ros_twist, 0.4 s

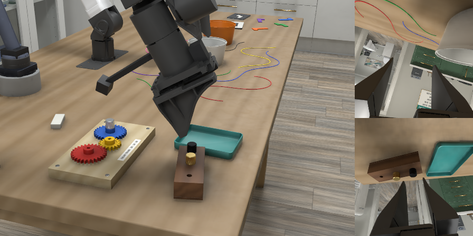R 482 -193 76, 48 12 -87, -24 97 1, 34. L 358 297 103, 82 -7 -56, 0 99 -12, 75. Camera 708 -827 394, -32 85 -41, 94 35 2

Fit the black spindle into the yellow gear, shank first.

right_twist: {linear: {x: 0.028, y: 0.006, z: -0.059}, angular: {x: 0.02, y: -0.04, z: 0.01}}
right_gripper: {position: 0.033}
left_twist: {linear: {x: 0.000, y: 0.000, z: 0.000}, angular: {x: 0.00, y: 0.00, z: 0.00}}
left_gripper: {position: 0.075}
